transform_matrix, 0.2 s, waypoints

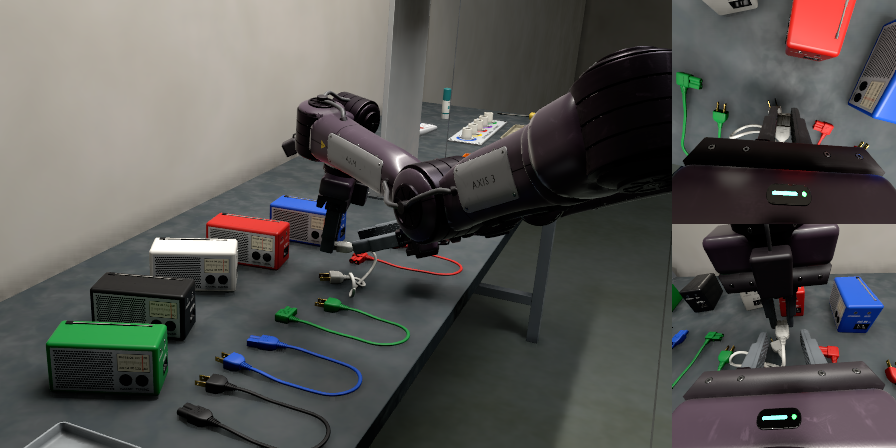R 637 264 871, 44 83 -34, 88 -47 0, 46. L 660 315 862, 6 12 -99, 89 -46 0, 18. Camera -464 658 1319, 90 -28 -34, -28 -96 5
right matrix: 0.162 0.883 0.441 0.637 0.304 -0.470 0.829 0.264 0.939 0.000 -0.344 0.871; gripper: 0.046
left matrix: 0.454 0.889 0.057 0.660 0.881 -0.457 0.121 0.315 0.133 -0.005 -0.991 0.862; gripper: 0.018

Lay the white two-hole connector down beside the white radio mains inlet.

right matrix: 0.160 0.884 0.440 0.629 0.303 -0.468 0.830 0.247 0.940 0.001 -0.342 0.892
left matrix: 0.413 0.909 0.062 0.659 0.900 -0.417 0.127 0.350 0.141 0.003 -0.990 0.859; gripper: 0.000
